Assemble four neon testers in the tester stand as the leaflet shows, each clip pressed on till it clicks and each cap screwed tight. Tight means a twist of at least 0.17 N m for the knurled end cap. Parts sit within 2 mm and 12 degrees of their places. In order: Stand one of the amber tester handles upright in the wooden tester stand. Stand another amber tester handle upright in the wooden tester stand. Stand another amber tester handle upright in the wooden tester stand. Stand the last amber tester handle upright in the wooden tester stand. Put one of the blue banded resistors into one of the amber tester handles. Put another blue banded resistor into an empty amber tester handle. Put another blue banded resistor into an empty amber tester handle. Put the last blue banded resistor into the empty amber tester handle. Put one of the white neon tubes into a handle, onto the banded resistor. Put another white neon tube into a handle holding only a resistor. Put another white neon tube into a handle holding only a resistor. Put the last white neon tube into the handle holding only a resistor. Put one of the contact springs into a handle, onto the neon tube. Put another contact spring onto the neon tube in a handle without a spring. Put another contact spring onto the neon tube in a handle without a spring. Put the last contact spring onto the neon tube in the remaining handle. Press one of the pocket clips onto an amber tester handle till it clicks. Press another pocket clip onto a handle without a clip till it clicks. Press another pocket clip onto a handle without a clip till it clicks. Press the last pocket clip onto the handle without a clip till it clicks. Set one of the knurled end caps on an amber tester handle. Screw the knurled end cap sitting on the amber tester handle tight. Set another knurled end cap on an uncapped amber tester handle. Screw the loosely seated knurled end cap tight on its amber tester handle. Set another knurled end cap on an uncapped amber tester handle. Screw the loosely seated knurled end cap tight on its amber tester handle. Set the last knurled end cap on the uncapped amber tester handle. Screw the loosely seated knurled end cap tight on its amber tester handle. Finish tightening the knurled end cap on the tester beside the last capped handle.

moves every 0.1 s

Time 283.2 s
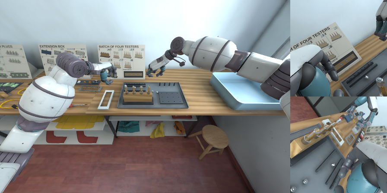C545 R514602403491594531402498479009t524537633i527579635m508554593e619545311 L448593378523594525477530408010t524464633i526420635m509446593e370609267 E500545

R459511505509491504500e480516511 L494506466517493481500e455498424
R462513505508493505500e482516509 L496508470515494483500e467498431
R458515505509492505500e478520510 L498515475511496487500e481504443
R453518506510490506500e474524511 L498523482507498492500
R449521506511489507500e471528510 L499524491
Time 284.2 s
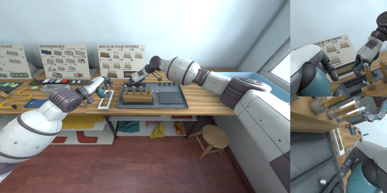C545 R478621407469582548411492455009t524537633i527579635m508554593e597567318 L447603365540580545493551414010t524464633i526420635m509446593e356612233 E500545

R501508500
hold
hold
hold
R498502499500496500500
R497505499499492500500
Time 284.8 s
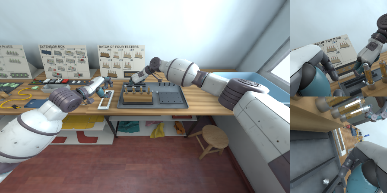C545 R478624407467582547413492452009t524537633i527579635m508554593e596568318 L447603365540580545493551414010t524464633i526420635m509446593e356612233 E500545

R496509499499489500500
R497509500500489501500
R497509500500492500500
R498509499500496500500
R499508500
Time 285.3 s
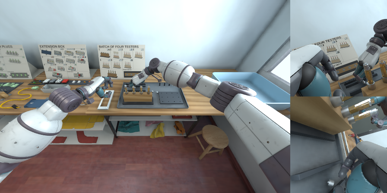C545 R476628407460582542420491441009t524537633i527579635m508554593e590573319 L447603365540580545493551414010t524464633i526420635m509446593e356612233 E500545

R500508500
hold
hold
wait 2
R500502500
R500503500
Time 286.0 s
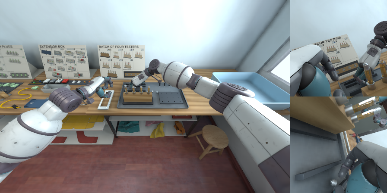C545 R476630407460582542420491441009t524537633i527579635m508554593e589574319 L447603365540580545493551414010t524464633i526420635m509446593e356612233 E500545

R500504500e499498502
R500503500500499500500
R500503500
R500503499
hold
